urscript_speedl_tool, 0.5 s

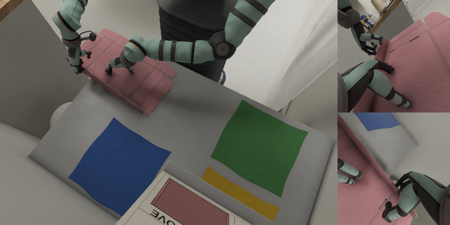R -365 748 512, 17 94 28, -48 33 -81, 29, tips 13 10 91, 13 67 91, 5 37 62. L -227 785 493, -2 100 0, 100 2 -2, 81, tips 12 7 104, 18 -86 105, 3 -86 105. Base. Camera 1598, -3 93 36, 100 3 0

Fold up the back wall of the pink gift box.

speedl(in_tool([0.005, -0.024, 0.003, 0.00, 0.00, 0.00]), a=5) # right
rq_move(166) # right
set_thumb([0.000, 0.000, 0.000]) # right
set_index([0.000, 0.002, 0.001]) # right
set_middle([0.000, 0.000, 0.000]) # right
speedl(in_tool([0.000, 0.000, 0.000, 0.00, 0.00, 0.00]), a=5) # left
rq_move(6) # left
set_thumb([0.000, 0.000, 0.000]) # left
set_index([0.000, 0.000, 0.000]) # left
set_middle([0.000, 0.000, 0.000]) # left
set_base([0.000, 0.000, 0.000])
